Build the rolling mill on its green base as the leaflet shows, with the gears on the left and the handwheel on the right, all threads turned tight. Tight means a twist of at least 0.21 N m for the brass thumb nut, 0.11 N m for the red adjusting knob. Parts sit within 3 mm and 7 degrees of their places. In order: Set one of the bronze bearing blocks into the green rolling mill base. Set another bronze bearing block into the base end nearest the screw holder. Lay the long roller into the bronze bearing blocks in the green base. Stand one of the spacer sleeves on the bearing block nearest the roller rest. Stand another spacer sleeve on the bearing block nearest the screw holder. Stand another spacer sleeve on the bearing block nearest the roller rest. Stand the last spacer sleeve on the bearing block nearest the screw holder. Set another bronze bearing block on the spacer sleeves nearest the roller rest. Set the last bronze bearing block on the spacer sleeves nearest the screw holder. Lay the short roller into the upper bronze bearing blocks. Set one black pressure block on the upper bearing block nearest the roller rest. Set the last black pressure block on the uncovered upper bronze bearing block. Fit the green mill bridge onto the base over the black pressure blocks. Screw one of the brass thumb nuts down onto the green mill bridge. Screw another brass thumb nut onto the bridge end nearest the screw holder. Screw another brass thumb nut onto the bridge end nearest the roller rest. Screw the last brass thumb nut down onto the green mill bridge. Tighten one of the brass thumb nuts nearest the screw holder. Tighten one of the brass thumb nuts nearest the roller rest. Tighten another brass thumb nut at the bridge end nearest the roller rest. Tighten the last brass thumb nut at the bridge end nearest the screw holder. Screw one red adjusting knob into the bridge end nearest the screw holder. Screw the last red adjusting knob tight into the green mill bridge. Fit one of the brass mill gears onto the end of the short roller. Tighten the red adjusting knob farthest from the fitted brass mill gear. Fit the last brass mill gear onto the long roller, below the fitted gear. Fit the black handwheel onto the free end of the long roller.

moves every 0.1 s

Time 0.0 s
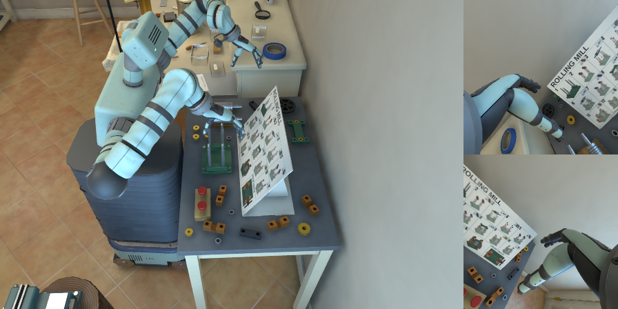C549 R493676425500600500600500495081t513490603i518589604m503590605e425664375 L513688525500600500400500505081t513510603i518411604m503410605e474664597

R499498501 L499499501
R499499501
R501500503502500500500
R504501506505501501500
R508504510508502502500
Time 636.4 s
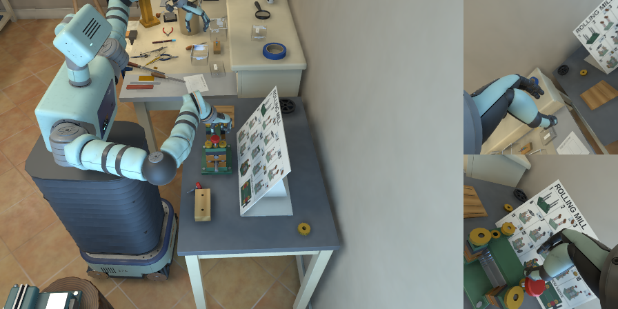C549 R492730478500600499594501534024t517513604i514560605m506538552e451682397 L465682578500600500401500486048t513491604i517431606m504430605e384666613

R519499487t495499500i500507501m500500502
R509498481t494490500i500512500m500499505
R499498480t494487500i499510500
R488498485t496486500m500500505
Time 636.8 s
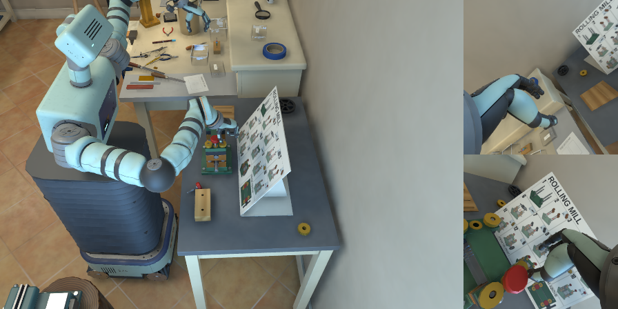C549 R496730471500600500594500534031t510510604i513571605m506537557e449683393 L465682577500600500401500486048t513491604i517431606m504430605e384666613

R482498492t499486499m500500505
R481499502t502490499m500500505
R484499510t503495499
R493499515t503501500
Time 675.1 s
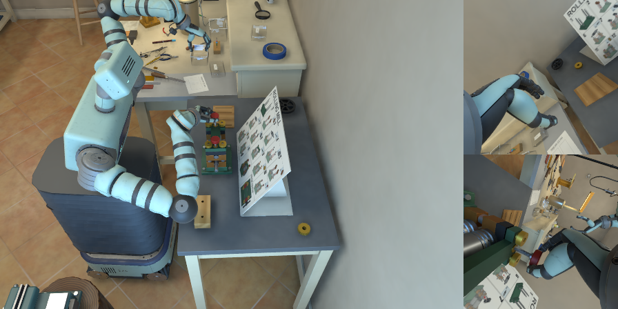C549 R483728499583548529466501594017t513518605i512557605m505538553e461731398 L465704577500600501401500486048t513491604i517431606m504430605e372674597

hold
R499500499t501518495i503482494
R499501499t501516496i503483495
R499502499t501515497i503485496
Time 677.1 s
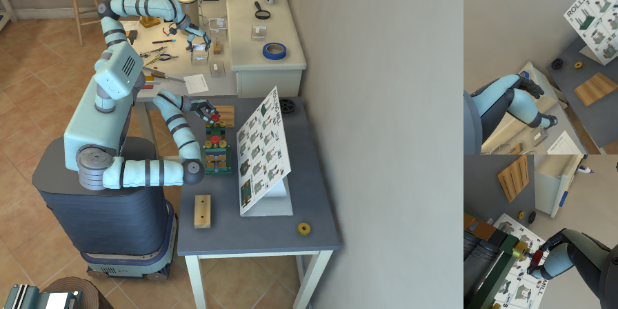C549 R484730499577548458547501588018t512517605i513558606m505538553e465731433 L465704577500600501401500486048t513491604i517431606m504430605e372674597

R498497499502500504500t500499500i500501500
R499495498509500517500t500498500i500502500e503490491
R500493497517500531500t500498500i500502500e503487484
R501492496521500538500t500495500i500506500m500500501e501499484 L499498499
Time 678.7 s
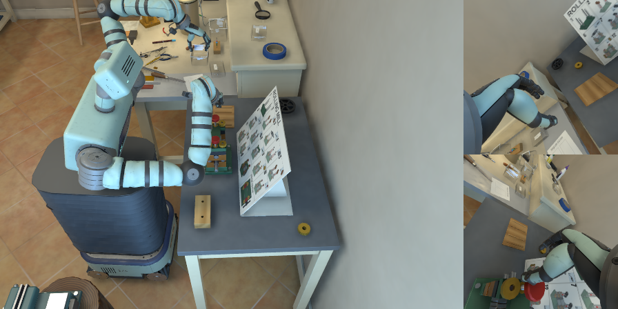C549 R484730509500600499547501588038t516504605i513572606m505536563e465732433 L465704578500600501401500486048t513491604i517431606m504430605e372674597

R518499501t496502500
R517498491t493502499
R512499483t491499499
R503499478t490494499
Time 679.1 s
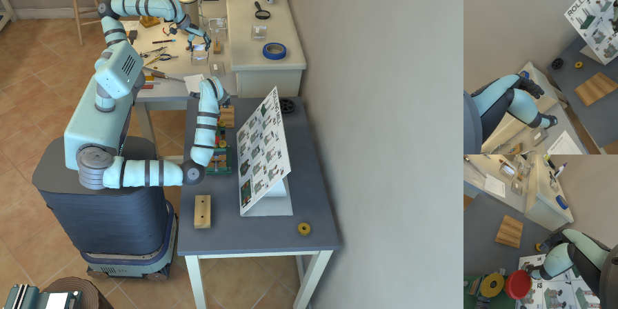C549 R491730507500600499548501588024t513517604i513572606m505536563e465731432 L465705578500600500401500486048t513491604i517431606m504430605e372674597

R492499478t492488500
R483499486t498484500
R479498496t503486500
R481498507t506492500
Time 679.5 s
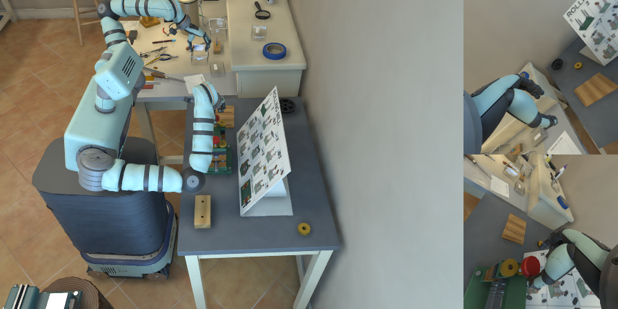C549 R485730503501600500548500588042t506500603i513572606m505536563e465732426 L465704577500600501401500486048t513491604i517431606m504430605e372674597

R487498514t507497501
R496499517t506502501
R506499516t505505501e498502517
R513499509t502508501
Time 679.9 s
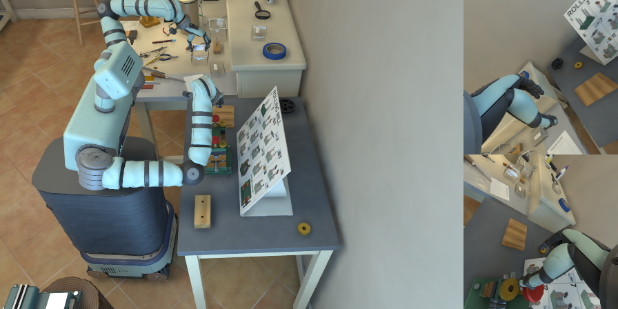C549 R485730510500600499548500588045t518497604i513572606m505536563e465731432 L465704578500600500401500486048t513491604i517431606m504430605e372674597

R517499500t498510501
R516499491t495509500
R513500483t491506500
R504500478t489499500
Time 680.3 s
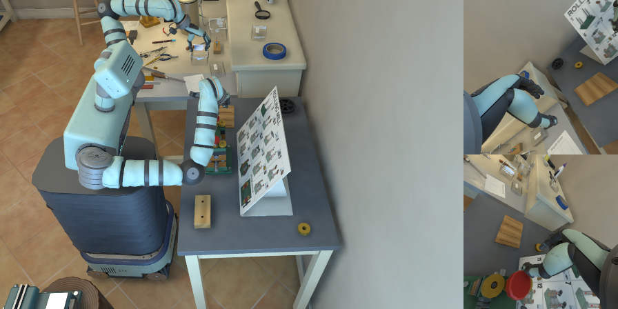C549 R491730509500600499548501588026t522516604i513572606m505536563e465730432 L465705578500600500401500486048t513491604i517431606m504430605e372673598

R494500478t488491500
R484500484t489483500
R478500493t495477501e499507494
R478499505t502479501
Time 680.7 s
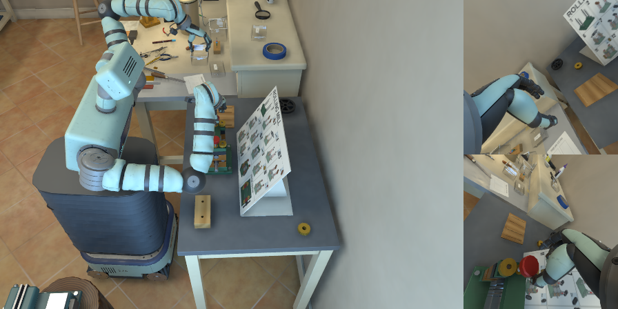C549 R487730502501600500548500588033t501509602i513572606m505536563e465732426 L466704577500600501401500486048t513491604i517431606m504430605e372674597

R484498514t508488501
R495498518t511495501
R506499517t510501501
R514499510t506506501
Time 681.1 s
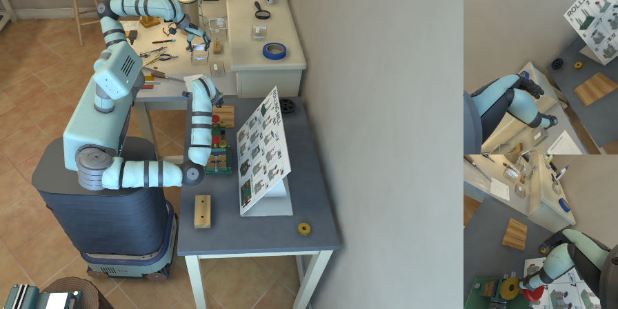C549 R484730509501600499548500588048t515494604i513572606m505536563e465730431 L465704578500600500401500486048t513491604i517431606m504430605e372674597

R518499501t501509500
R516499491t496510500
R512500483t492509501
R505500478t488503501e500509487
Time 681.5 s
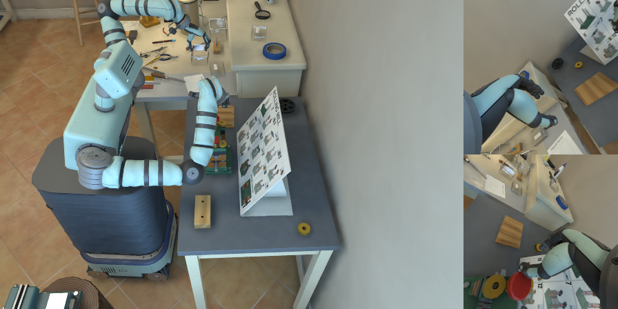C549 R490730508500600499548500588025t526517603i513572606m505536563e465730431 L465705578500600500401500486048t513491604i517431606m504430605e372674598

R495500477t485494501
R486501483t486484501
R480501491t486475501
R479500501t492467502
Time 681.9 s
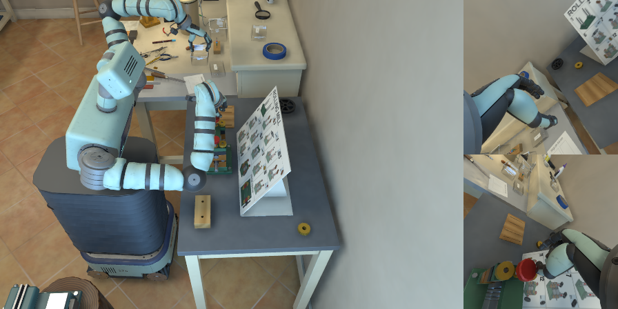C549 R487730504501600499548500588011t501531598i513572606m505536563e466731426 L466705578499600500401499486048t513491604i517431606m504430605e372674597

R481500510t501462503
R489501514t508461502
R498500515t522468502
R507501511t529484503
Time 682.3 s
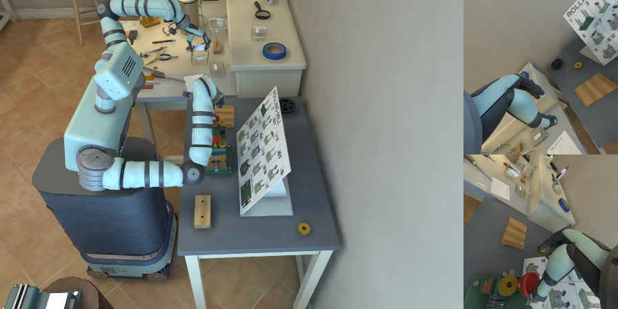C549 R485729509501600499547501588054t499488599i513572606m505536563e466729431 L464704577500600501401500486048t513491604i517431606m504430605e372674597

R515502504t524498503e497507508
R516503494t520507502
R513503487t513511502
R507503490t508511502
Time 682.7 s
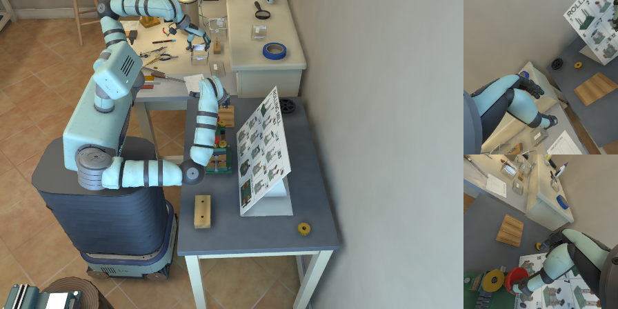C549 R491729507500600498547502588057t523485600i513572606m505536563e465729432 L465704577500600501401500486048t513491604i517431606m504430605e372674598

R502503496502500499500t502511502
Rt498511502
Rt496511503
Rt494511503
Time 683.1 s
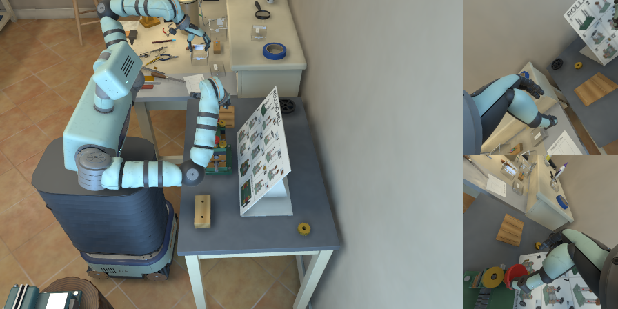C549 R491729506500600498547502588054t526488600i513572606m505536563e465729431 L465704577500600501401500486048t513491604i517431606m504430605e372674598

Rt492512502
Rt491514502
Rt490515502
hold
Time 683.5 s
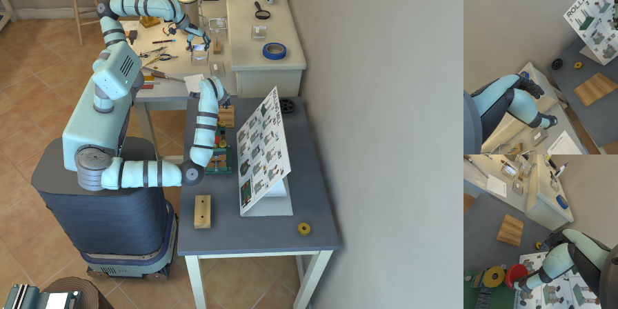C549 R491728506499600498547502588053t522489601i513572606m505536563e465729431 L464704577500600501401500486048t513491604i517431606m504430605e373674598

Rt491515501
Rt494515501
Rt497515500
Rt502511500
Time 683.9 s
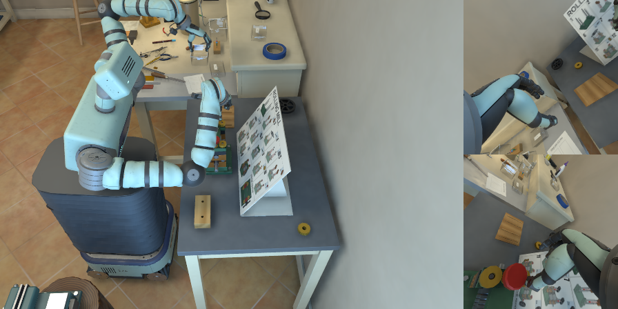C549 R492730506500600498547502588038t508504603i513572606m505536563e465730431 L466705578499600501401500486048t513491604i517431606m504430605e373674598

Rt504506500
R495496499t504504502i500498500
R496493498t504503502i500497500
R498490498i500497500
